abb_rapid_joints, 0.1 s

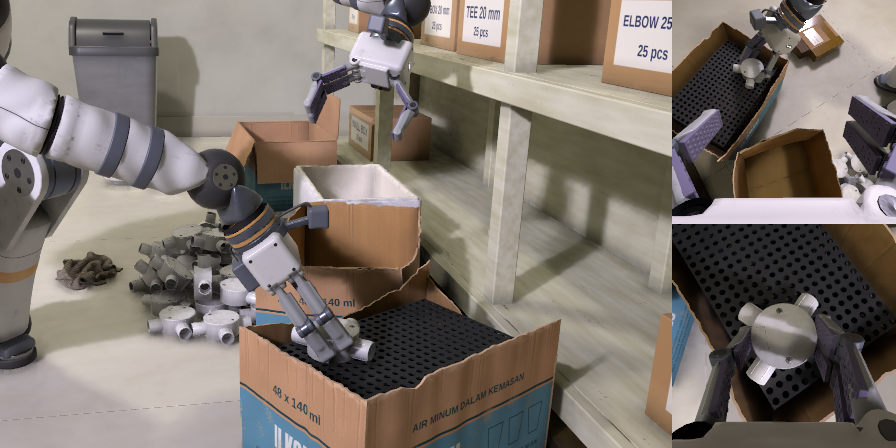R joints 108 -12 83 39 52 35 29, 629 142 196, 45 36 -82, 64 -77 1, 63. L joints 144 66 68 71 -37 -76 97, 539 328 413, 2 -69 -72, -97 -20 16, 120. Torso joints 14. Camera 1083 -551 584, -52 80 -29, 84 55 2
T_ROB_R: MoveAbsJ [107.6,-12.1,83.4,38.9,52.4,35.3,28.6], vmax, fine, tool0;
T_ROB_R: g_MoveTo 62.8;
T_ROB_L: MoveAbsJ [143.7,66.2,68.5,71.2,-36.9,-76.0,97.1], vmax, fine, tool0;
T_ROB_L: g_MoveTo 120.0;
Set_torso [14.5];

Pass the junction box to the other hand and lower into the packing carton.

T_ROB_R: MoveAbsJ [107.9,-11.8,83.4,39.7,52.2,35.7,29.0], vmax, fine, tool0;
T_ROB_R: g_MoveTo 58.2;
T_ROB_L: MoveAbsJ [143.5,66.1,68.6,71.1,-36.7,-76.0,96.7], vmax, fine, tool0;
